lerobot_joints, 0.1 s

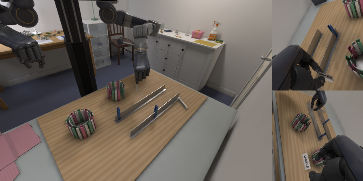R joints 68 93 -73 110 115 -71 -26, 404 -168 250, 0 0 -100, 36 93 0, 14, tips 15 26 124, 15 68 125, 7 44 74, -10 41 66, -21 39 59. L joints 73 74 -90 113 63 -60 20, 467 231 120, 1 0 -100, -93 38 -1, 0, tips 15 -36 124, 17 -56 125, 6 -44 69, -9 -40 61, -21 -39 55. Torso joints 603. Base. Camera 942 -14 473, -70 36 -61, 42 90 4
{"right_j1.pos": 67.8, "right_j2.pos": 93.3, "right_j3.pos": -73.4, "right_j4.pos": 109.6, "right_j5.pos": 114.8, "right_j6.pos": -70.6, "right_j7.pos": -26.0, "right_grip.pos": 15, "right_thumb_x.pos": 14.5, "right_thumb_y.pos": 26.2, "right_thumb_z.pos": 124.1, "right_index_x.pos": 15.2, "right_index_y.pos": 67.6, "right_index_z.pos": 125.3, "right_middle_x.pos": 6.5, "right_middle_y.pos": 43.7, "right_middle_z.pos": 73.8, "right_ring_x.pos": -9.9, "right_ring_y.pos": 40.7, "right_ring_z.pos": 65.7, "right_little_x.pos": -21.2, "right_little_y.pos": 39.2, "right_little_z.pos": 59.5, "left_j1.pos": 72.9, "left_j2.pos": 74.3, "left_j3.pos": -90.3, "left_j4.pos": 113.0, "left_j5.pos": 63.3, "left_j6.pos": -60.1, "left_j7.pos": 19.7, "left_grip.pos": 0, "left_thumb_x.pos": 15.2, "left_thumb_y.pos": -35.5, "left_thumb_z.pos": 123.6, "left_index_x.pos": 16.5, "left_index_y.pos": -55.6, "left_index_z.pos": 124.8, "left_middle_x.pos": 6.1, "left_middle_y.pos": -43.6, "left_middle_z.pos": 69.2, "left_ring_x.pos": -9.4, "left_ring_y.pos": -39.9, "left_ring_z.pos": 61.0, "left_little_x.pos": -20.6, "left_little_y.pos": -39.5, "left_little_z.pos": 55.4, "t1.pos": 603.1, "forward.pos": 0.0, "left.pos": 0.0, "turn_left.pos": 0.0}

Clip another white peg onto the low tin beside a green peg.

{"right_j1.pos": 67.8, "right_j2.pos": 93.3, "right_j3.pos": -73.3, "right_j4.pos": 109.5, "right_j5.pos": 114.9, "right_j6.pos": -70.7, "right_j7.pos": -26.0, "right_grip.pos": 15, "right_thumb_x.pos": 14.7, "right_thumb_y.pos": 26.7, "right_thumb_z.pos": 123.8, "right_index_x.pos": 14.4, "right_index_y.pos": 67.8, "right_index_z.pos": 125.0, "right_middle_x.pos": 6.5, "right_middle_y.pos": 43.8, "right_middle_z.pos": 74.0, "right_ring_x.pos": -9.9, "right_ring_y.pos": 40.9, "right_ring_z.pos": 65.0, "right_little_x.pos": -20.8, "right_little_y.pos": 39.2, "right_little_z.pos": 59.2, "left_j1.pos": 70.0, "left_j2.pos": 78.5, "left_j3.pos": -85.9, "left_j4.pos": 113.3, "left_j5.pos": 72.3, "left_j6.pos": -61.2, "left_j7.pos": 14.2, "left_grip.pos": 0, "left_thumb_x.pos": 17.1, "left_thumb_y.pos": -51.3, "left_thumb_z.pos": 117.6, "left_index_x.pos": 19.1, "left_index_y.pos": -40.2, "left_index_z.pos": 118.2, "left_middle_x.pos": 6.1, "left_middle_y.pos": -43.6, "left_middle_z.pos": 67.2, "left_ring_x.pos": -9.5, "left_ring_y.pos": -40.0, "left_ring_z.pos": 58.9, "left_little_x.pos": -20.7, "left_little_y.pos": -39.5, "left_little_z.pos": 54.0, "t1.pos": 602.6, "forward.pos": 0.0, "left.pos": 0.0, "turn_left.pos": 0.0}
